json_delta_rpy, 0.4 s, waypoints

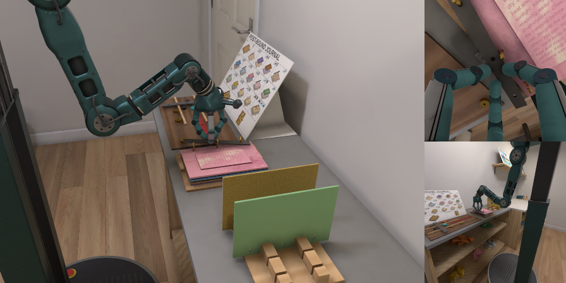R 458 50 68, 1 -5 -100, -93 -36 1, 19, tips 0 -16 150, 18 10 152, -15 9 151. Base. Camera 212 -948 630, 21 84 -49, 97 -25 0

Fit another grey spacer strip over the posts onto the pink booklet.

{"arm": {"position": {"x": -0.1, "y": -0.3, "z": 17.9}, "rotation": {"roll": 1.2, "pitch": 0.2, "yaw": 0.5}, "grip": 0.03, "thumb": {"thumb_x": 0.0, "thumb_y": 0.2, "thumb_z": -0.1}, "index": {"index_x": -5.9, "index_y": -3.3, "index_z": -2.7}, "middle": {"middle_x": 4.3, "middle_y": -2.4, "middle_z": -2.1}}}
